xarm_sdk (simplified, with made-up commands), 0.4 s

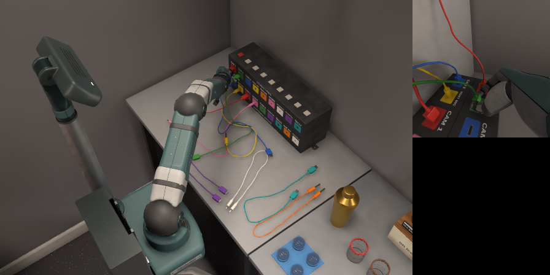R 675 520 137, 79 -1 -62, 6 100 6, 8, tips 16 30 124, 15 61 126, 7 45 63. Base. Camera -115 -640 1497, 29 55 -78, 84 -54 -6
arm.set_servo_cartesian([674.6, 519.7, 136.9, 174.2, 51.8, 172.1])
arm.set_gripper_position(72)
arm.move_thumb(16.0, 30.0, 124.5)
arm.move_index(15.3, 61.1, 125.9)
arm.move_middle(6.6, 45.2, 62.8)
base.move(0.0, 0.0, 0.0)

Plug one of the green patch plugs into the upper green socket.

arm.set_servo_cartesian([679.0, 518.3, 139.0, 174.1, 51.8, 171.9])
arm.set_gripper_position(0)
arm.move_thumb(15.9, 45.7, 120.0)
arm.move_index(18.4, 45.2, 120.3)
arm.move_middle(6.5, 45.0, 63.5)
base.move(0.1, 0.0, 0.0)
